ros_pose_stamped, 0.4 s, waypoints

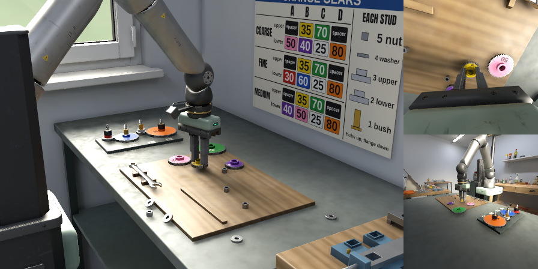R 182 -508 40, 0 0 -100, 95 33 0, 22. Base. Camera -875 54 506, 84 -45 -32, -48 -88 -1
pose: {position: {x: 0.1815, y: -0.5076, z: 0.0403}, orientation: {x: -0.581, y: -0.814, z: -0.001, w: 0.000}}
gripper: {position: 0.0217}
base: {forward: 0.0000, left: 0.0000, turn_left: 0.000}

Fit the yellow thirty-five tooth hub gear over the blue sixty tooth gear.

pose: {position: {x: 0.2201, y: -0.4970, z: 0.0929}, orientation: {x: -0.581, y: -0.814, z: -0.001, w: 0.000}}
gripper: {position: 0.0003}
